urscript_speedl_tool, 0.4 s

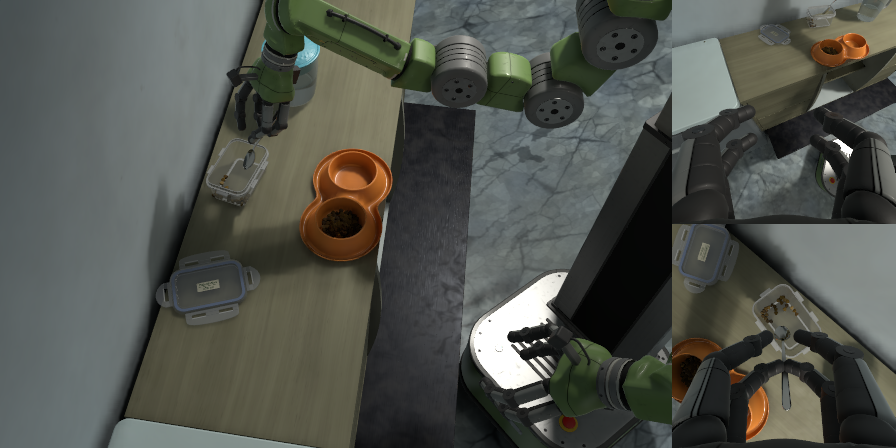R -154 995 897, -32 92 -21, -54 0 84, 22, tips 18 -19 146, 18 19 147, -18 6 143, -18 -7 142. L 230 901 380, -60 69 40, 56 1 83, 64, tips 18 40 147, 18 -40 147, -18 -40 146, -18 40 146. Camera 1128, 0 82 57, 100 0 0

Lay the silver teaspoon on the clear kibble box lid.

speedl(in_tool([0.005, -0.025, 0.095, -0.06, -0.02, 0.22]), a=5) # right
rq_move(211) # right
set_thumb([0.000, 0.000, 0.000]) # right
set_index([0.000, 0.000, 0.000]) # right
set_middle([0.000, 0.000, 0.000]) # right
set_ring([0.000, 0.000, 0.000]) # right
speedl(in_tool([0.000, 0.000, 0.000, 0.00, 0.00, 0.00]), a=5) # left
rq_move(124) # left
set_thumb([0.000, 0.000, 0.000]) # left
set_index([0.000, 0.000, 0.000]) # left
set_middle([0.000, 0.000, 0.000]) # left
set_ring([0.000, 0.000, 0.000]) # left
